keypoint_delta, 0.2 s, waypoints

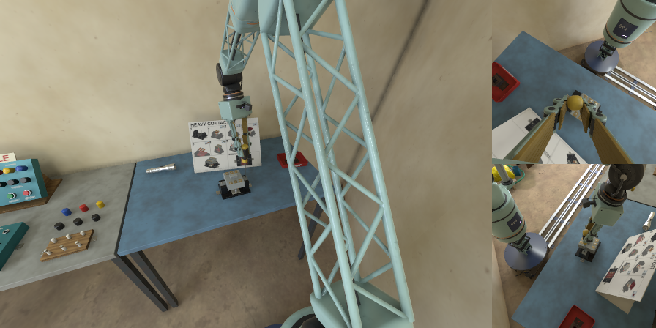R -11 486 732, 17 96 -20, -73 -1 -69, 32. Base. Head -20 38. Camera 725, 0 61 79, 100 0 0

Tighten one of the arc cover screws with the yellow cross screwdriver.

R495495492482501489533501528 B500500500
